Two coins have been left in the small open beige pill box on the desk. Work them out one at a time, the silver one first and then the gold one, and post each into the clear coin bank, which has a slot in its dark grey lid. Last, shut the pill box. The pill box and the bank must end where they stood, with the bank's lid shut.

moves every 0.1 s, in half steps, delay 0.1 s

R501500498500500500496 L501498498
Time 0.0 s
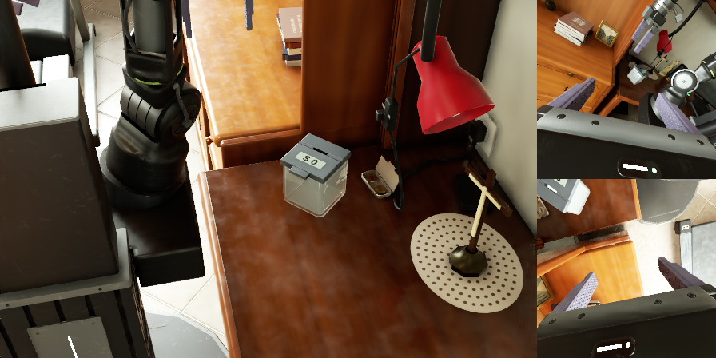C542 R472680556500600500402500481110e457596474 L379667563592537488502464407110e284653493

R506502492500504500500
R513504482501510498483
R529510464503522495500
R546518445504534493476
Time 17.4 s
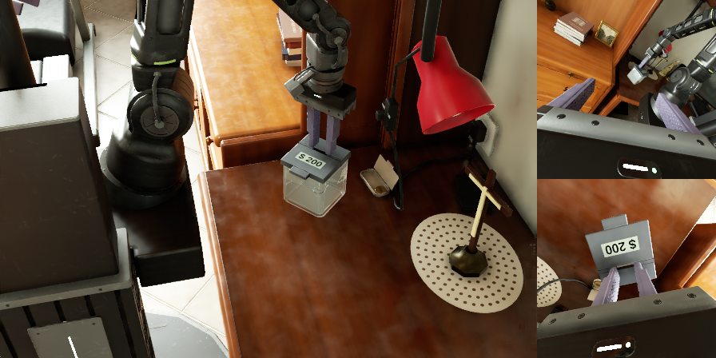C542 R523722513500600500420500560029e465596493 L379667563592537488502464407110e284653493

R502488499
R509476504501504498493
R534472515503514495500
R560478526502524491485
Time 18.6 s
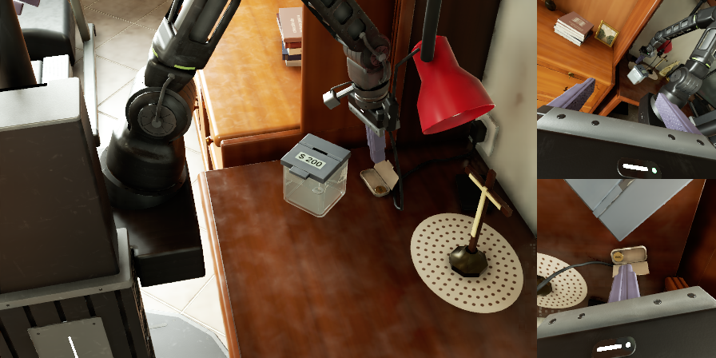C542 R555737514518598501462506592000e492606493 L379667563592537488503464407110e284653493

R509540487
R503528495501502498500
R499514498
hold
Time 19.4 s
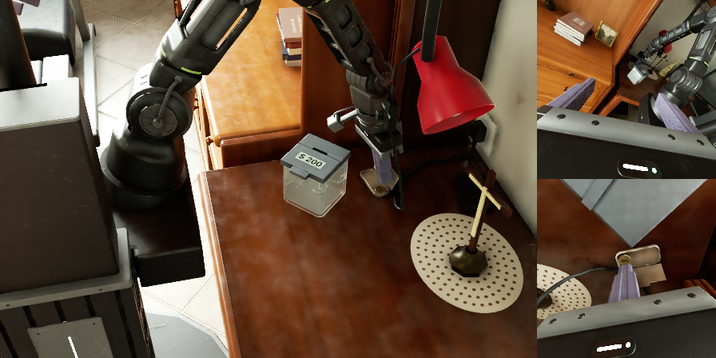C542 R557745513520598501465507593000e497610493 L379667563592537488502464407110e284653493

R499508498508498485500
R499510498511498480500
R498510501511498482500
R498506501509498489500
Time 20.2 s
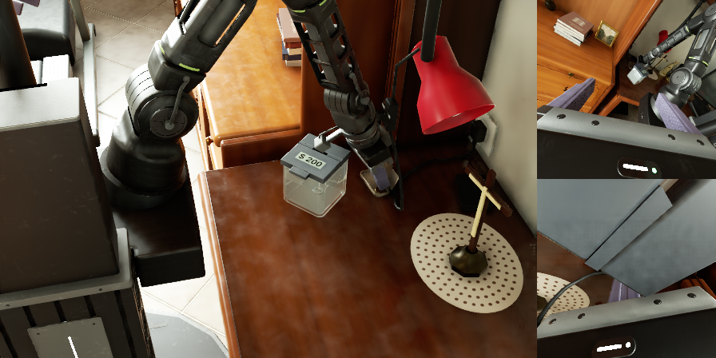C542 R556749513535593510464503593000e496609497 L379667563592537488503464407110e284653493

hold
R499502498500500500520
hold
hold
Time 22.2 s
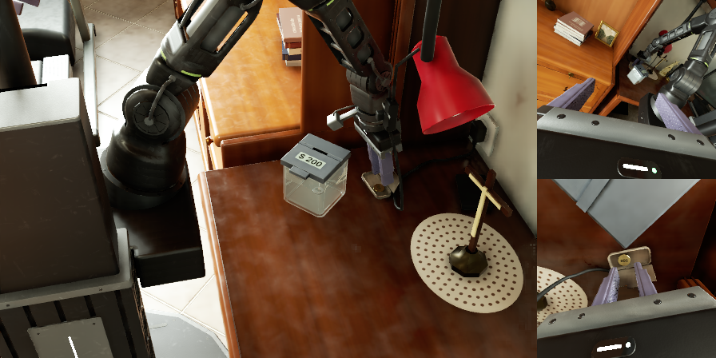C542 R556744514519598504464503593029e497610490 L379667563592537488502464407110e284653493

R499506498505500490500
R499512496508502485500
R499514496511502482500
R499512498510500483500
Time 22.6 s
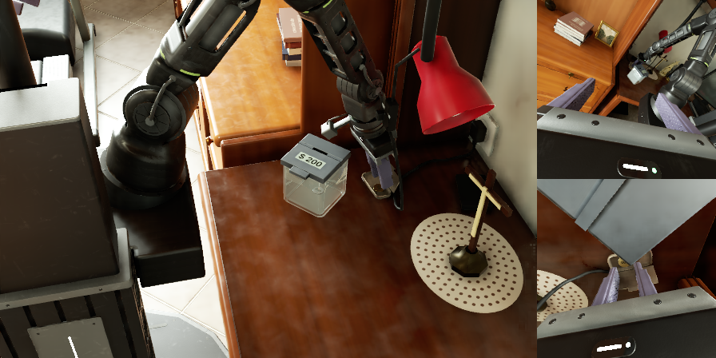C542 R556747514527596508465502593029e497609491 L379667563592537488502464407110e284653493

R499508498507500488500
R498506501505500494500
R499506496
R499506498
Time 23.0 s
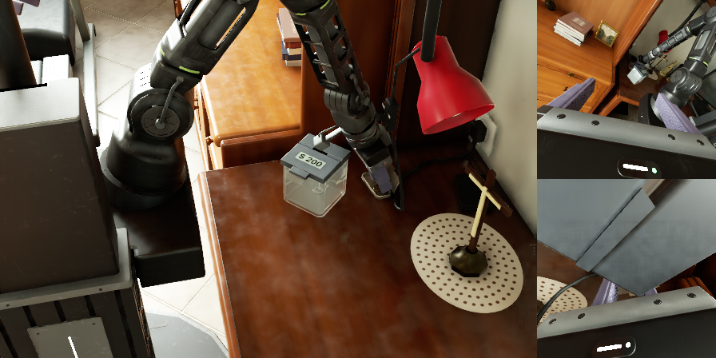C542 R556749514534593513465500594029e496609493 L379667563592537488503464407110e284653493

R500506500
R499504498
hold
hold
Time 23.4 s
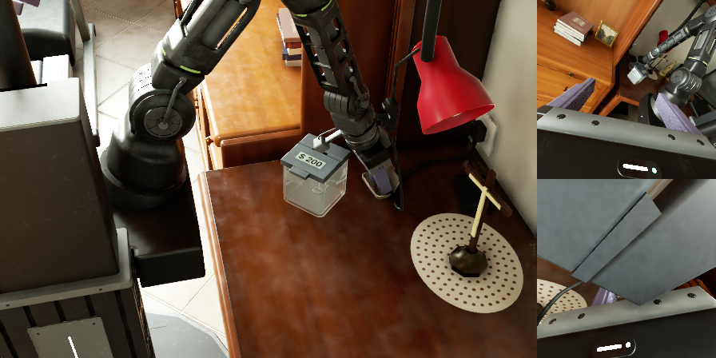C542 R556750514534593513465500594029e497610495 L379667563592537488502464407110e284653493

hold
R501500498500500500497
hold
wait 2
R499500498500500500497
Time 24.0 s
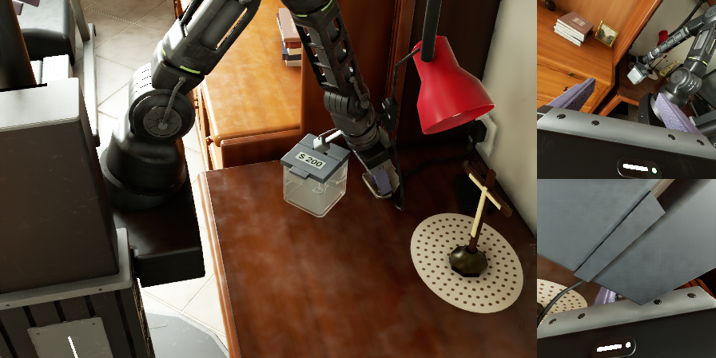C542 R556750514534593513465500594026e497610494 L379667563592537488502464407110e284653493

hold
R499500498500500500497
hold
hold
R500500500500500500496
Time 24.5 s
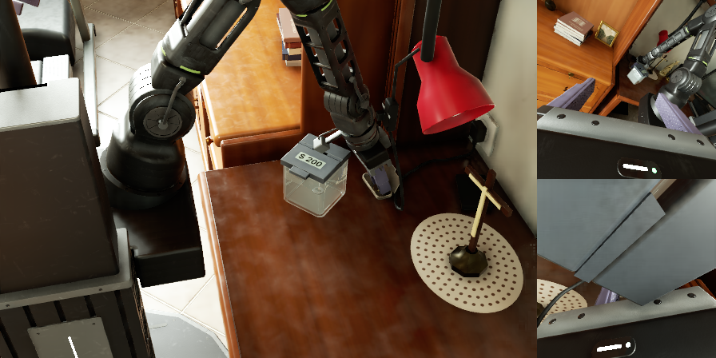C542 R556750514534593513465500594023e497610494 L379667563592537488502464407110e284653493

R500500500500500500509
hold
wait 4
R499490498
R499478498500498500500
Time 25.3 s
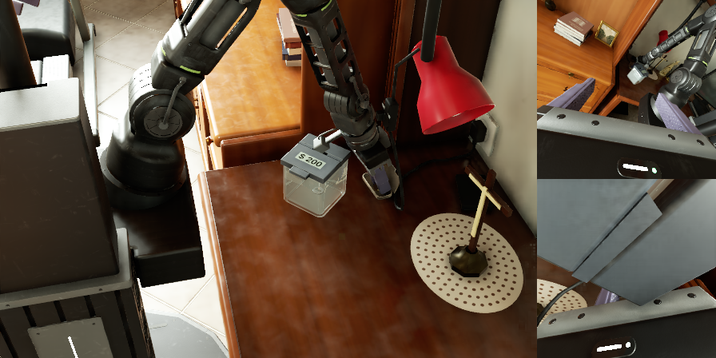C542 R556750514534593513465500594023e497610495 L379667563592537488502464407110e284653493

R495466506500496500500
R488458510500496500500
R482458511499494502500
R479466512497488505500
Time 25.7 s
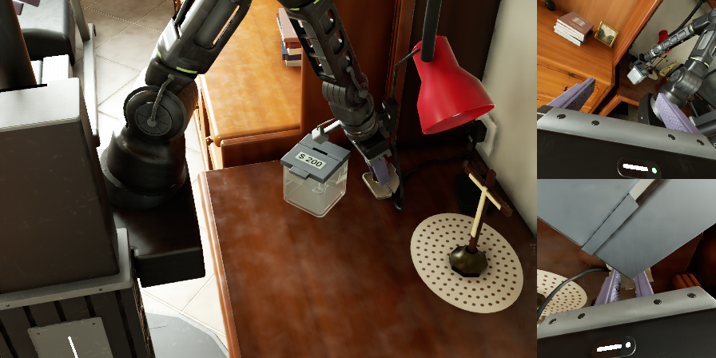C542 R554743515534593512463501593023e492606492 L379667563592537488502464407110e284653493

R480472516498484507500
R480474518500482506500
R480474518499482504500
R475470520497480505500
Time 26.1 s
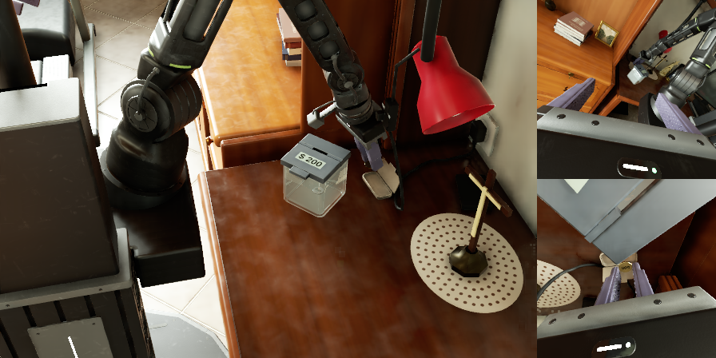C542 R550736518529595514454502589023e484602494 L379667563592537488502464407110e284653493

R460454528494474508500e450482513
R448440536493468510500e437478504
R441436534493468510500e431480499
R444442516493470510500
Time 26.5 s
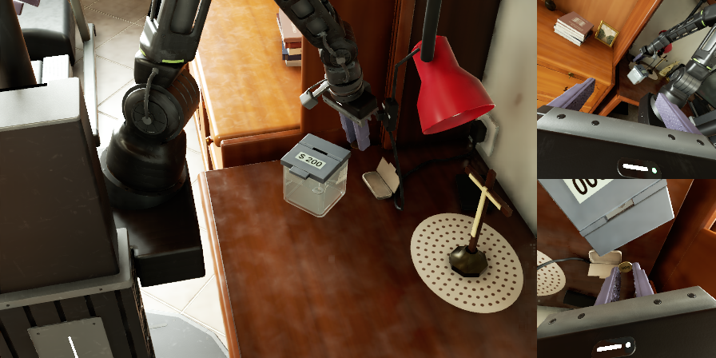C542 R540725526520597515435502576023e469597497 L379667563592537488502464407110e284653493

R450458487495470510500
R461480467496476507500
R479500471497486505500
R493512483497494503500
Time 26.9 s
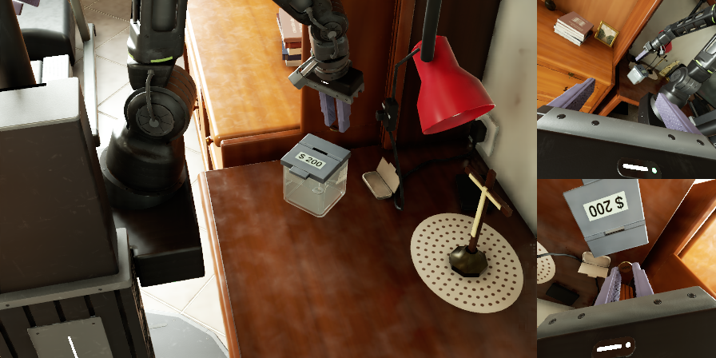C542 R530718523512598514421501562023e461596496 L379667563592537488502464407110e284653493

hold
hold
hold
R501508498
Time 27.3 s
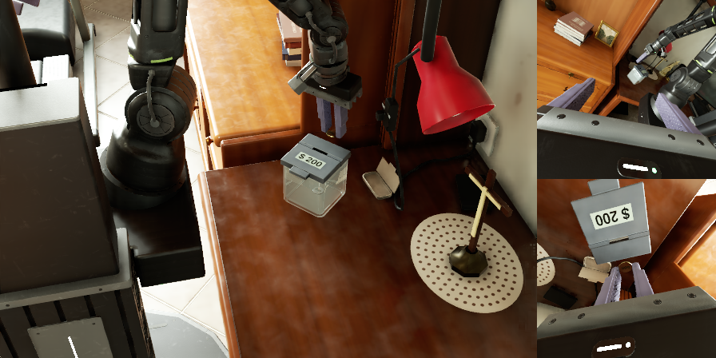C542 R530719522511599513420500560023e462596496 L379667563592537488502464407110e284653493

R501516498502500499500
R501516498
R499514498
R499514498
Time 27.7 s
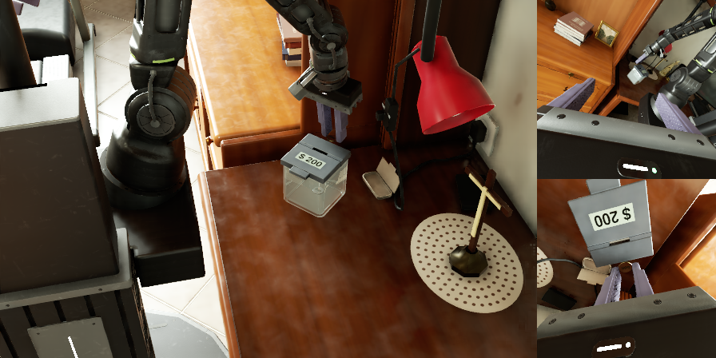C542 R530722522511598514420500560023e464596495 L379667563592537488502464407110e284653493

R499512498
R499510498
R499508498
R499504498
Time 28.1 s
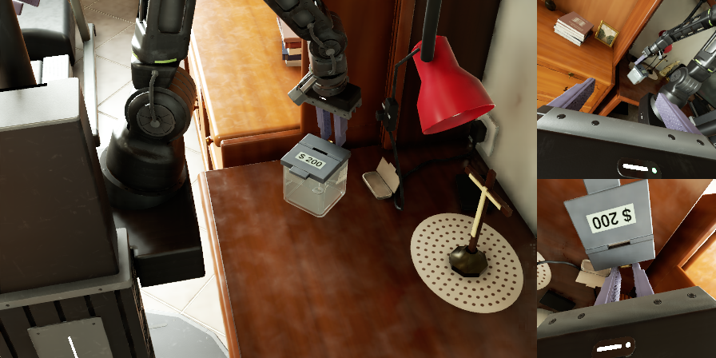C542 R530725522511598514420500560023e466597495 L379667563592537488502464407110e284653493

hold
R502490501
R503480503
R499466496499500502500
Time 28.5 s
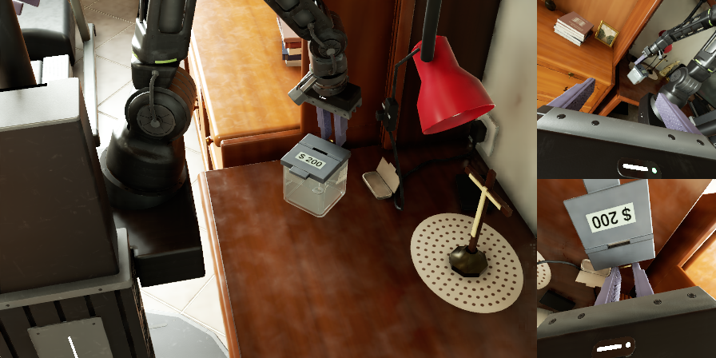C542 R530724522511598514420500560023e466597495 L379667563592537488502464407110e284653493

R492458488495500506500
R480472473486500510500e475498514
R472492460481500514500
R477502465483500513500
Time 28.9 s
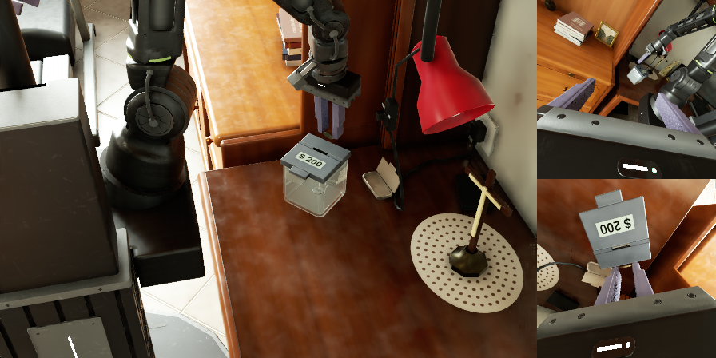C542 R527718518506600507420500560023e460596496 L379667563592537488502464407110e284653493

R484502475488500510500
R492500488
hold
R499500498
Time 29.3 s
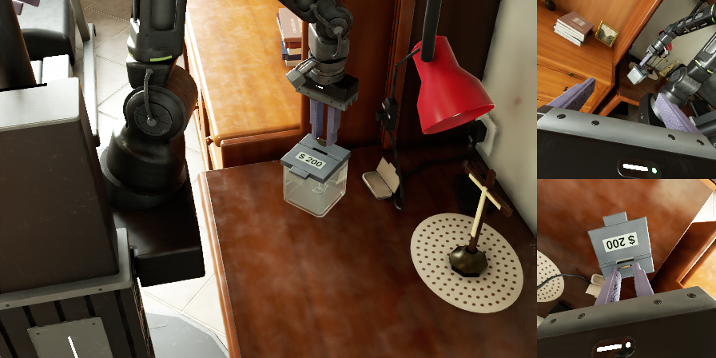C542 R524718514500600500420500560023e461596498 L379667563592537488502464407110e284653493

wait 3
R496500493
R493502490
R493504492
R499508496
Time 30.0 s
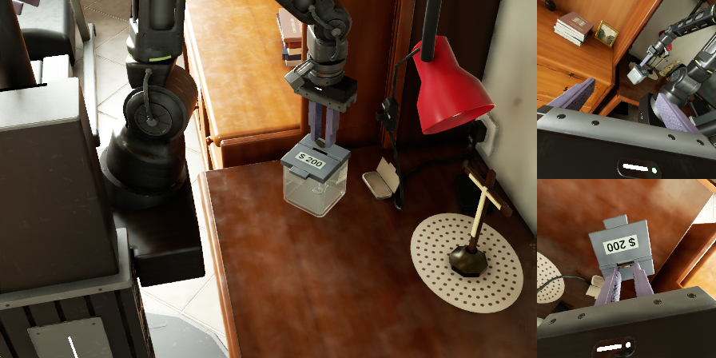C542 R523719513500600500420500560023e460596497 L379667563592537488502464407110e284653493

R501510498
R502510499
R500512500
R500512500
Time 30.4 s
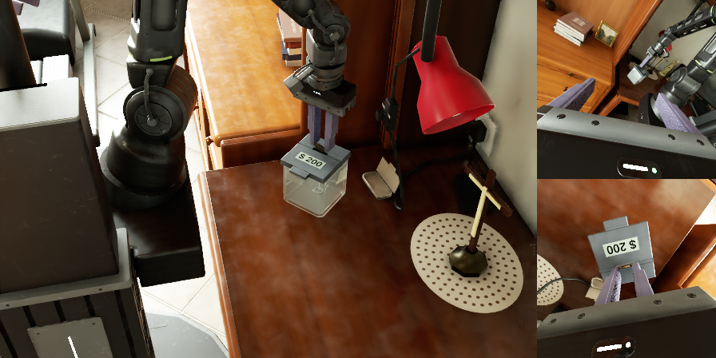C542 R523721513500600500420500560023e462596497 L379667563592537488502464407110e284653493

R502508499
R501502498500500500510
R499500498500500500508
hold
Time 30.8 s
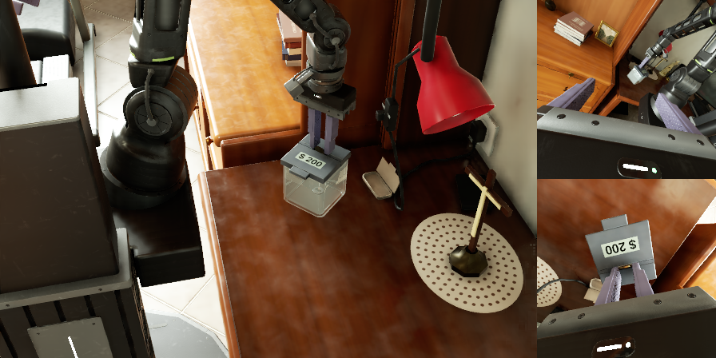C542 R523722513500600500420500560023e464596497 L379667563592537488502464407110e284653493

hold
hold
hold
hold
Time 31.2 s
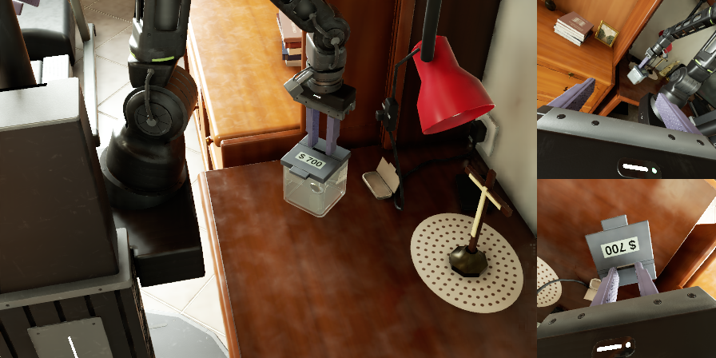C542 R523722513500600500420500560031e463596497 L379667563592537488502464407110e284653493

hold
hold
R504488499500498500500
R508478498498496499506
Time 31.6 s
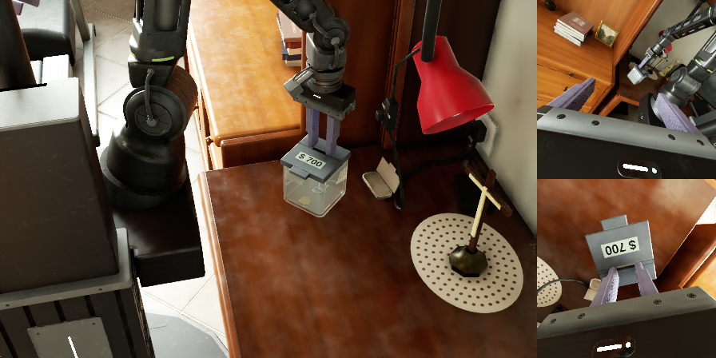C542 R523722513500600500420500560031e463596497 L379667563592537488502464407110e284653493

R525476499493486496500
R546478501488474495514
R563480502484464494500
R574482503479458494521
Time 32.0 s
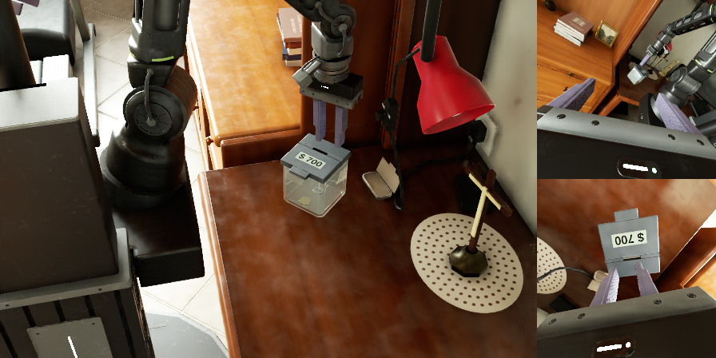C542 R530717513503600493412506548036e466597497 L379667563592537488502464407110e284653493

R578490504479456492500
R576502505479454492510
R565528510478454490500
R548552515478454490505
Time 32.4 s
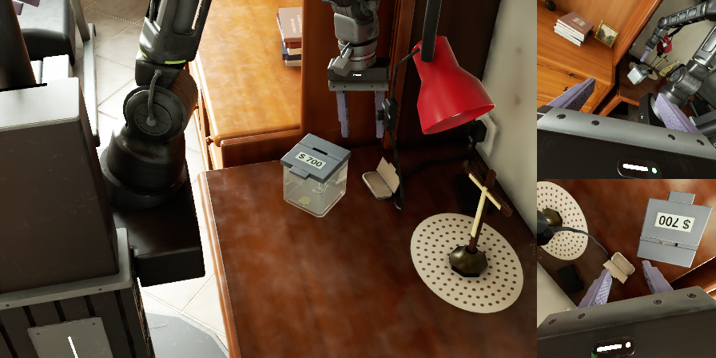C542 R545716515512598482403515518060e476599496 L379667563592537488503464407110e284653493

R528566517478454490500
R509570518479454492503
R499564517483460492500
R496554516488470493500
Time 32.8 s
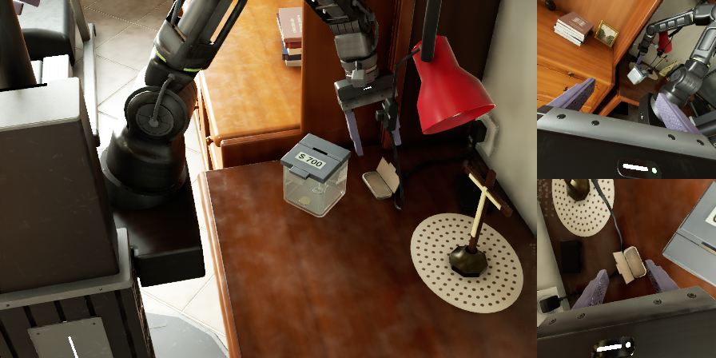C542 R552729518526592472404521481068e492607495 L379667563592537488503464407110e284653493

R496542507493484496500
R499528502498494499500
R498514499
hold
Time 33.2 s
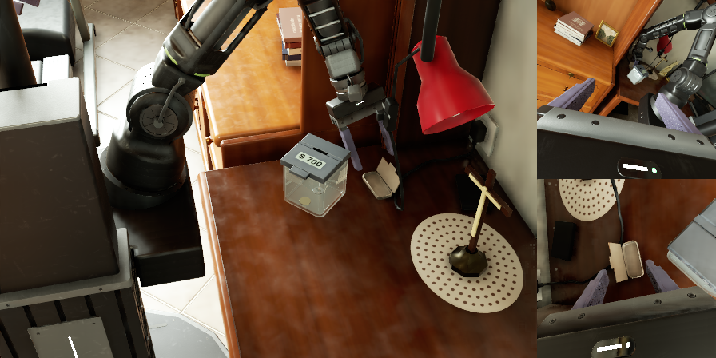C542 R552739521533590470409522466068e500612496 L379667563592537488503464407110e284653493

hold
hold
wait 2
R501498496
hold
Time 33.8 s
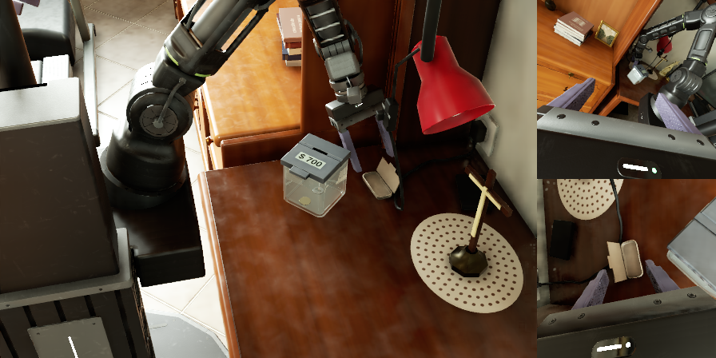C542 R552739521533590471409522466068e500613496 L379667563592537488502464407110e284653493

hold
hold
R502508499
R504518499
R506524500
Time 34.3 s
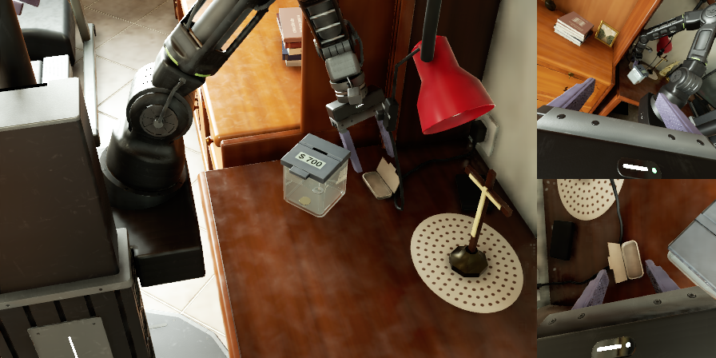C542 R552740520533590471409522466068e501613496 L379667563592537488502464407110e284653493

R506528500
R506526500501500498500
R504520501
R502510499
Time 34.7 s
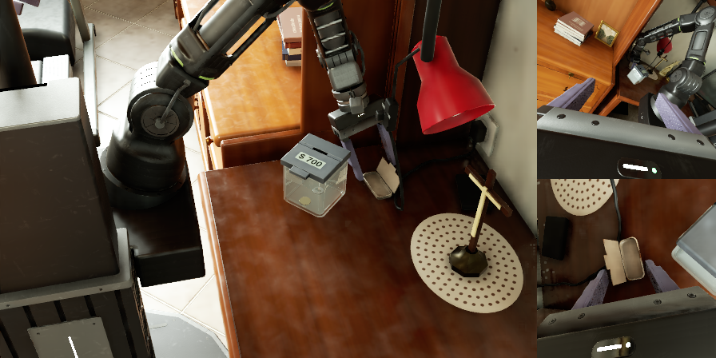C542 R554746521533590471409523466068e505617497 L379667563592537488503464407110e284653493

R499500498500500500500
R499498498
R500498500500500500492
R500500500
hold
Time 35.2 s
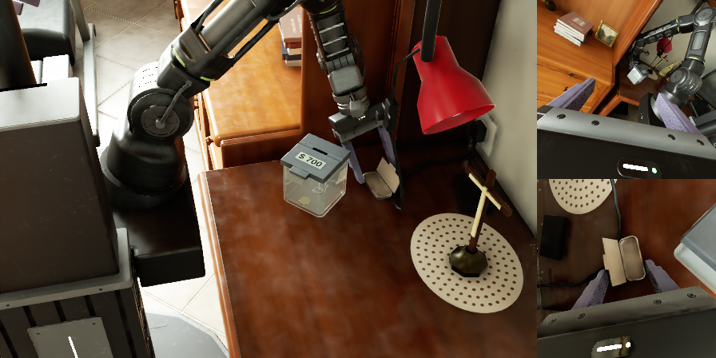C542 R554748521533589470409523466068e506619497 L379667563592537488502464407110e284653493

hold
hold
hold
R499500498500500500493
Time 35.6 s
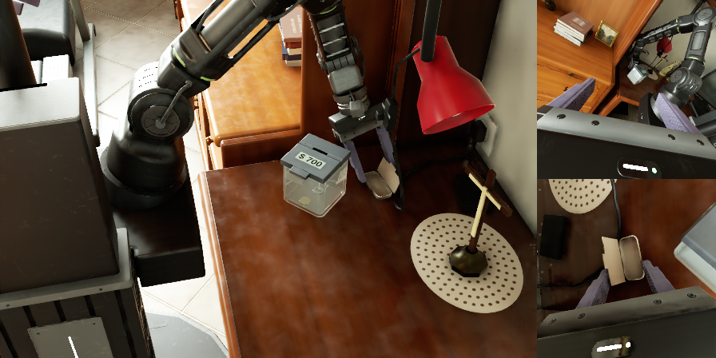C542 R554748521533589470409523466060e506619497 L379667563592537488502464407110e284653493

R497500497
R494500495500500500493
R493500496
R493500496500500500492
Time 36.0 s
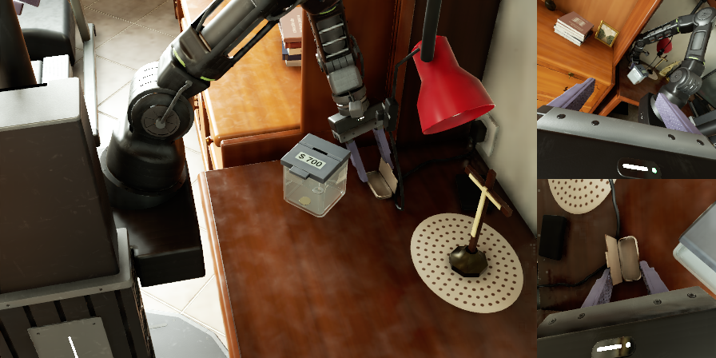C542 R553748521533589470409523466046e506618497 L379667563592537488502464407110e284653493

R490500495
R490500495
R493500496
hold
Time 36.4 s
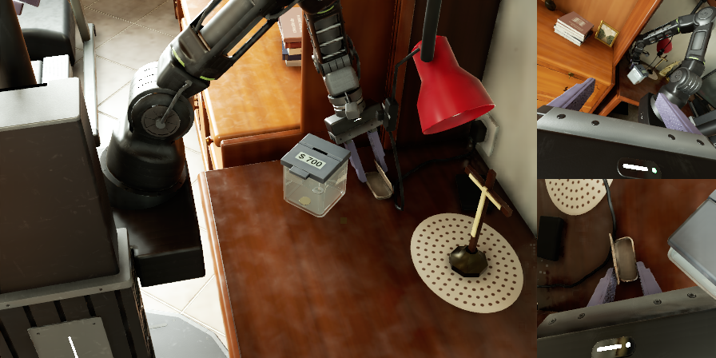C542 R552748520533589470409523466038e506618498 L379667563592537488502464407110e284653493

R499500498
R499500498500500500496
hold
R499498498500500500495
hold
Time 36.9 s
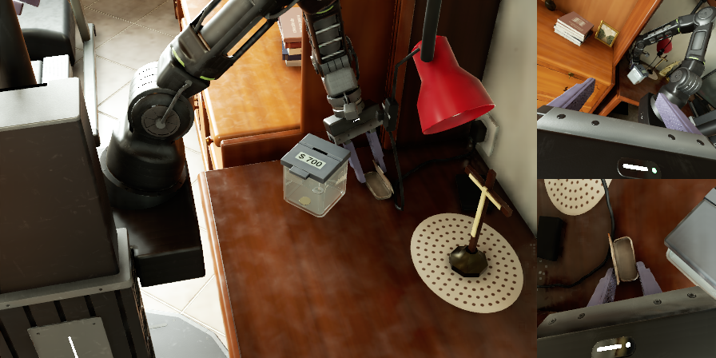C542 R551748520533589470409523466038e506618498 L379667563592537488502464407110e284653493

hold
hold
R499498498502500501500
R498494499502500506500
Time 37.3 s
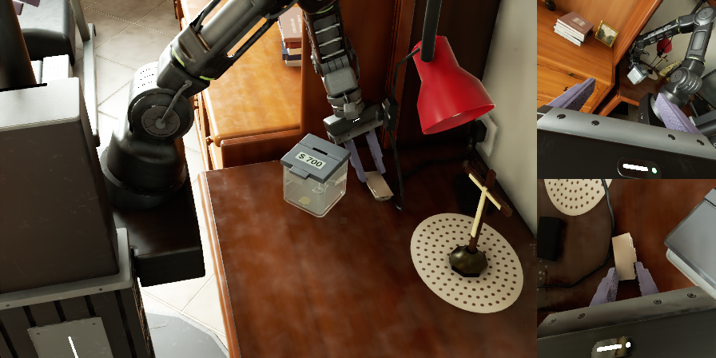C542 R551748520533590470409523466033e506618498 L379667563592537488502464407110e284653493

R495488497501500510496
R492480494503498518500
R487474491505498524500
R483484492510498526500
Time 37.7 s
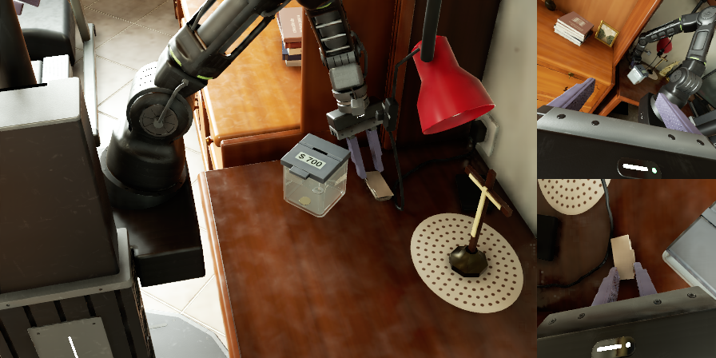C542 R550744519522594473407512466029e503615495 L379667563592537488502464407110e284653493

R481502493514498527500
R486510494513500523500
R490514495511500518500
R493514498510500514500
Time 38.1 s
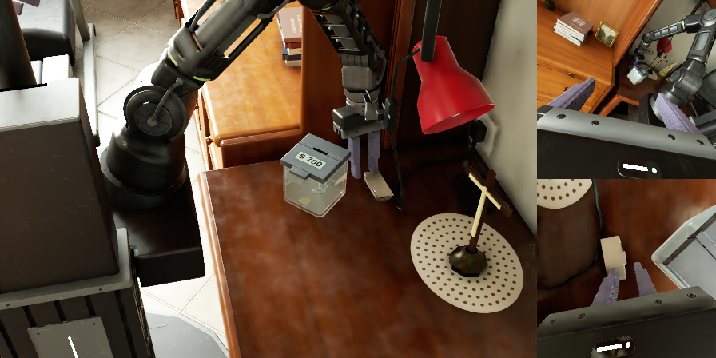C542 R547745518507598481406500466029e503615492 L379667563592537488502464407110e284653493

R495514497507500510500
R497514497504500505500
R497514497
R497516497
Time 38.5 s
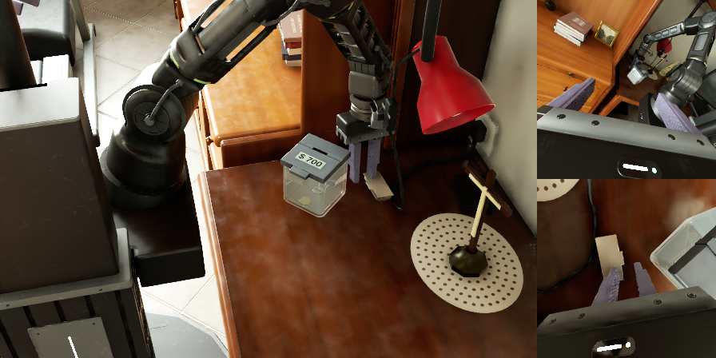C542 R546748518501599485406496465029e506617489 L379667563592537488502464407110e284653493

R497518497
hold
hold
R497504497
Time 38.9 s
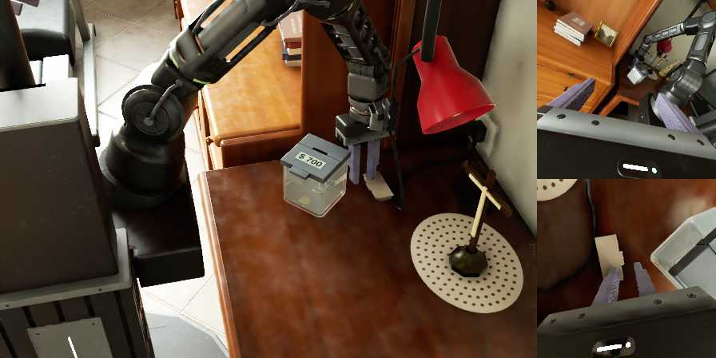C542 R546749518502599486406497465029e506617489 L379667563592537488502464407110e284653493

R497488497499500502504e490490509
R497460503502498499500e464468519
R493432512506498492515e435448521
R490414522512498484500e408438520
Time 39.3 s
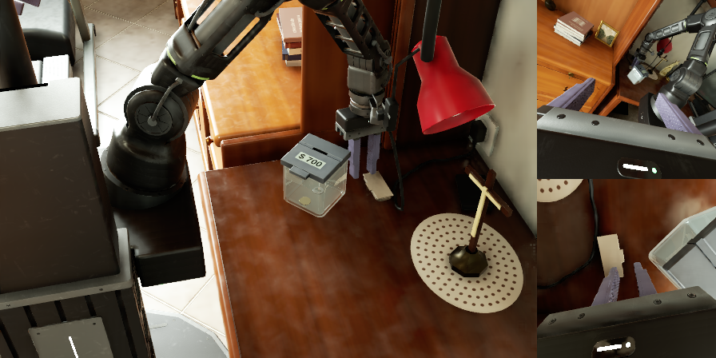C542 R545741519504599488406499465029e498610493 L379667563592537488502464407110e284653493

R486408531517498480526
R485406536519496478500
R485408536519496478517
R487416533517498480500
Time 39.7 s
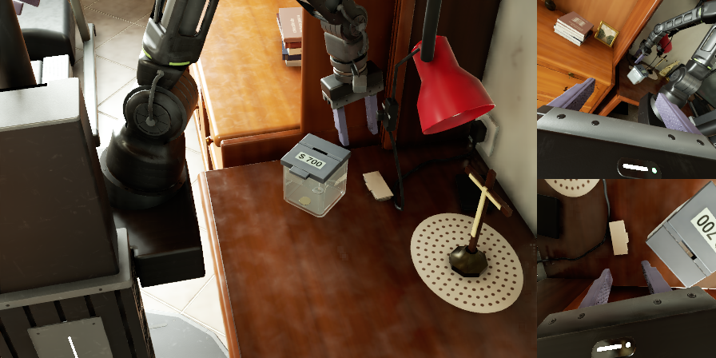C542 R542720527521598502409520463063e471598497 L379667563592537488502464407110e284653493

R489426528516498483503
R494448521511498488500
R495470512507498494500
R499486504503500497500
